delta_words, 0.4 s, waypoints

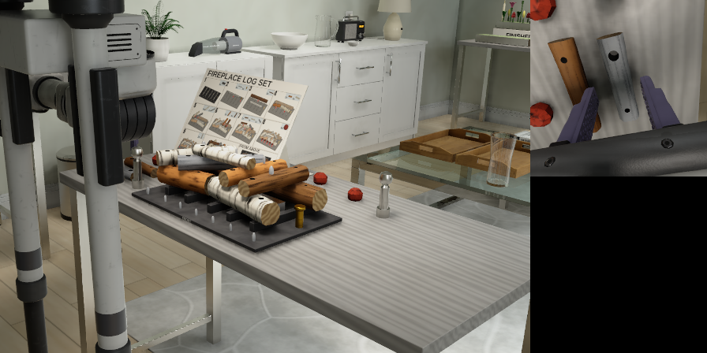R -379 489 1754, -1 100 0, -72 0 -69, 47. Base. Camera 565, 1 30 95, 100 -2 0

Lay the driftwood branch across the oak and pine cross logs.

R left 1 down 60 near 1
